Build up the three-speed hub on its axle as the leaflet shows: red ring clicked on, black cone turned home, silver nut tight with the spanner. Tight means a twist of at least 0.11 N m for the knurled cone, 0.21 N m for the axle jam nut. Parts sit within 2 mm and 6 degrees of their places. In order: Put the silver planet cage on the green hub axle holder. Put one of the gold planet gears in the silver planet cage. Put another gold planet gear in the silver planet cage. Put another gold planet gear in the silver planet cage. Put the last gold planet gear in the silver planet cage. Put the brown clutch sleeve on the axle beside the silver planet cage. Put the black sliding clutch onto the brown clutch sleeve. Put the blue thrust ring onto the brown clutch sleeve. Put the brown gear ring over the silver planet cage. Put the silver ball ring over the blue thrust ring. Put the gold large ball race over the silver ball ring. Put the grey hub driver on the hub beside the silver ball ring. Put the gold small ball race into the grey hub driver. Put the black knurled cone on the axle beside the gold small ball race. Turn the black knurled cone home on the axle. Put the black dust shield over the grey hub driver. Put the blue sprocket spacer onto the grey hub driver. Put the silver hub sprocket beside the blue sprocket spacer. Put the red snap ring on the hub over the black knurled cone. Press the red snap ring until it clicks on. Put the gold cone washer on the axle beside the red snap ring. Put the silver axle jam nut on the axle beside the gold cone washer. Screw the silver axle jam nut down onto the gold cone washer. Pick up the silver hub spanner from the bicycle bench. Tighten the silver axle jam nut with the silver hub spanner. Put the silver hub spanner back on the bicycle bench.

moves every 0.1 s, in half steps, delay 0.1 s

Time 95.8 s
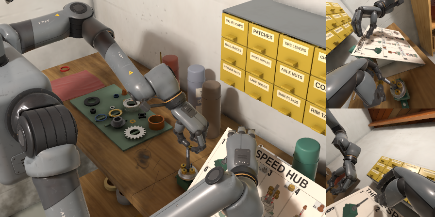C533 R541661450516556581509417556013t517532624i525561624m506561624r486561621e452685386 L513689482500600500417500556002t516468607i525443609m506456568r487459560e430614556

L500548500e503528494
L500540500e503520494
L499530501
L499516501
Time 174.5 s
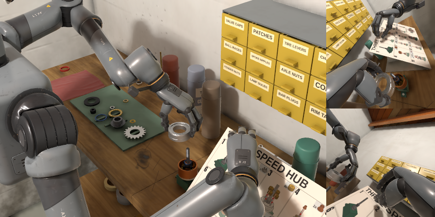C533 R541662450516556581509417556013t517532624i525561624m506561624r486561621e452685386 L506674487500600500405500532058t517492624i527416625m506417625r486458557e422607563

L520512458e535508467
L511528477
L503542492
L497550500
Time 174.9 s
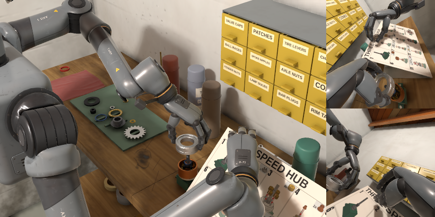C533 R541662450516556581509417555013t517532624i525561624m506561624r486561621e452684386 L510679478500600500405500532058t517492624i527416625m506417625r486458557e430610556

L497548503
L499540501
L500530500t500485498r500499500
L500516500
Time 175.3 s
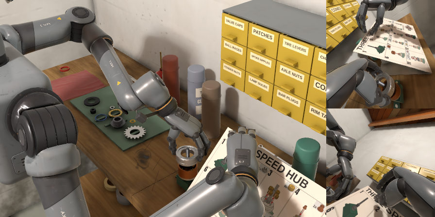C533 R541662450516556581509417556013t517532624i525561624m506561624r486561621e452684386 L510689478501600500405501532058t517492624i527416625m506417625r486458557e431617555

hold
hold
hold
hold
L500504500
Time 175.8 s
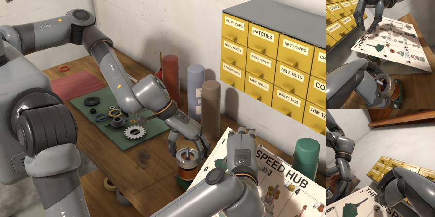C533 R541662450516556581509417556013t517532624i525561624m506561624r486561621e452684386 L510690478501600500405501532059t516492623i527416625m506417625r486457556e431619555

L500510500
L500510500
L499508501
hold
